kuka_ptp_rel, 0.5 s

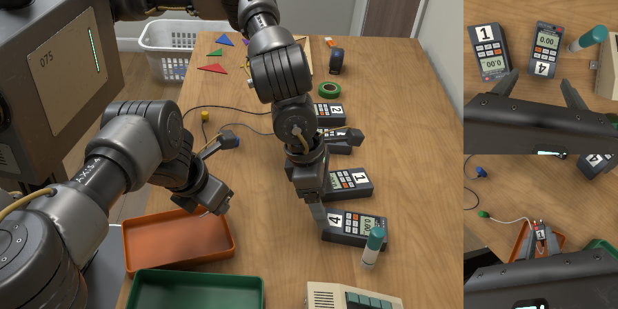R joints 100 38 -92 132 -63 -6 -60, 450 -114 95, 21 44 -88, 90 -43 0, 21. L joints 102 -10 -106 64 -74 -3 -14, 640 -39 69, 37 1 -93, 2 -100 0, 84. Torso joints 589. Camera 620 -625 686, -20 72 -66, 96 27 0

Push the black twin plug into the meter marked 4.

R: GRIP(0.0)
L: PTP_REL {A1 -2.77, A2 -1.34, A3 -2.07, A4 -4.36, A5 2.55, A6 -0.47, A7 -2.56}
L: GRIP(90.3)
